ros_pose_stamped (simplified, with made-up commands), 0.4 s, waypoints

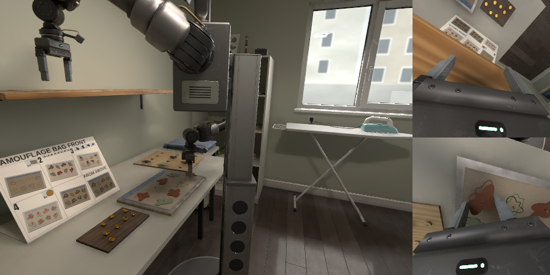R 113 -242 57, 0 0 -100, -11 99 0, 58. L 550 100 540, 0 0 -100, 0 100 0, 110. Base. Camera 14 881 524, 1 -97 -23, -100 -2 2
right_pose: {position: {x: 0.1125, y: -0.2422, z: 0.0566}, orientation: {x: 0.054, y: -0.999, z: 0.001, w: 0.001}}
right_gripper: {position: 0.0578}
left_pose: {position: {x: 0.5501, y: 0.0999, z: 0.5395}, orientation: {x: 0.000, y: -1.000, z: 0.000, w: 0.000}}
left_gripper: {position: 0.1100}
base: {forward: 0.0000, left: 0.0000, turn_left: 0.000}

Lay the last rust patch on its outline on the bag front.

right_pose: {position: {x: 0.1132, y: -0.2435, z: 0.0563}, orientation: {x: 0.054, y: -0.999, z: 0.002, w: 0.000}}
right_gripper: {position: 0.0481}
left_pose: {position: {x: 0.5502, y: 0.0992, z: 0.5396}, orientation: {x: 0.000, y: -1.000, z: 0.000, w: 0.000}}
